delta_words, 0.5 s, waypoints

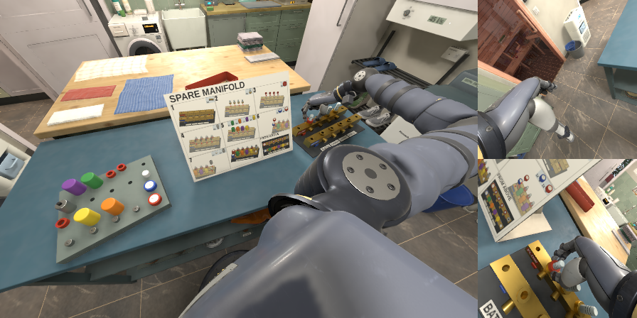R 315 447 567, -1 100 1, -83 -1 56, 18, tips 11 29 124, 24 62 125, 6 62 125, -10 43 56, -22 41 51. L -568 285 -297, 0 100 0, 96 0 -27, 96, tips 15 12 123, 21 -106 124, 4 -106 125, -12 -107 122, -28 -104 102. Base. Head -45 52. Camera 523, 0 79 61, 100 0 0

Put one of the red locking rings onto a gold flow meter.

R right 1 down 7 cw 2 close 15t510526491i498485495m500488495r500500500l501499501 L right 1 up 1 away 3 tipaway 0 B500500500
